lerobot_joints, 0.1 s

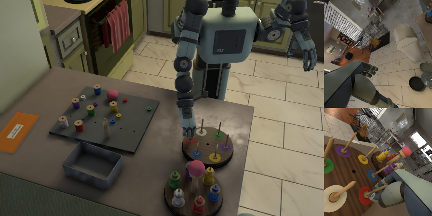R joints 141 -4 -16 106 -18 6 2, 580 -248 56, 7 4 -100, 100 -3 7, 0, tips 12 30 104, 14 46 106, 5 37 61, -8 34 54. L joints 169 22 49 111 67 -28 2, 447 167 280, 0 0 -100, -96 -29 0, 81, tips 13 10 103, 18 -89 104, 3 -89 105, -11 -90 102. Torso joints 717. Base. Camera 1383 -436 910, -75 7 -66, 9 100 0
{"right_j1.pos": 140.9, "right_j2.pos": -3.8, "right_j3.pos": -16.3, "right_j4.pos": 105.9, "right_j5.pos": -17.5, "right_j6.pos": 5.6, "right_j7.pos": 1.7, "right_grip.pos": 0, "right_thumb_x.pos": 12.3, "right_thumb_y.pos": 29.9, "right_thumb_z.pos": 104.2, "right_index_x.pos": 13.6, "right_index_y.pos": 46.0, "right_index_z.pos": 105.8, "right_middle_x.pos": 5.1, "right_middle_y.pos": 36.8, "right_middle_z.pos": 60.5, "right_ring_x.pos": -8.3, "right_ring_y.pos": 33.6, "right_ring_z.pos": 53.9, "left_j1.pos": 169.5, "left_j2.pos": 22.5, "left_j3.pos": 48.8, "left_j4.pos": 111.3, "left_j5.pos": 66.8, "left_j6.pos": -27.7, "left_j7.pos": 1.6, "left_grip.pos": 100, "left_thumb_x.pos": 12.6, "left_thumb_y.pos": 10.3, "left_thumb_z.pos": 103.3, "left_index_x.pos": 17.7, "left_index_y.pos": -89.0, "left_index_z.pos": 104.3, "left_middle_x.pos": 3.4, "left_middle_y.pos": -89.5, "left_middle_z.pos": 105.3, "left_ring_x.pos": -10.6, "left_ring_y.pos": -90.1, "left_ring_z.pos": 102.1, "t1.pos": 716.9, "forward.pos": 0.0, "left.pos": 0.0, "turn_left.pos": 0.0}

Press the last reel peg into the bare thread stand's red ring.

{"right_j1.pos": 144.4, "right_j2.pos": -4.2, "right_j3.pos": -16.6, "right_j4.pos": 105.6, "right_j5.pos": -17.9, "right_j6.pos": 1.8, "right_j7.pos": 2.2, "right_grip.pos": 0, "right_thumb_x.pos": 12.5, "right_thumb_y.pos": 29.9, "right_thumb_z.pos": 103.8, "right_index_x.pos": 13.1, "right_index_y.pos": 48.2, "right_index_z.pos": 105.8, "right_middle_x.pos": 5.0, "right_middle_y.pos": 36.9, "right_middle_z.pos": 60.6, "right_ring_x.pos": -8.3, "right_ring_y.pos": 33.6, "right_ring_z.pos": 53.8, "left_j1.pos": 169.3, "left_j2.pos": 22.5, "left_j3.pos": 48.8, "left_j4.pos": 111.3, "left_j5.pos": 66.8, "left_j6.pos": -27.7, "left_j7.pos": 1.7, "left_grip.pos": 100, "left_thumb_x.pos": 12.6, "left_thumb_y.pos": 10.3, "left_thumb_z.pos": 103.3, "left_index_x.pos": 17.8, "left_index_y.pos": -89.0, "left_index_z.pos": 104.3, "left_middle_x.pos": 3.4, "left_middle_y.pos": -89.5, "left_middle_z.pos": 105.3, "left_ring_x.pos": -10.6, "left_ring_y.pos": -90.1, "left_ring_z.pos": 102.1, "t1.pos": 717.2, "forward.pos": -0.1, "left.pos": 0.0, "turn_left.pos": 0.0}
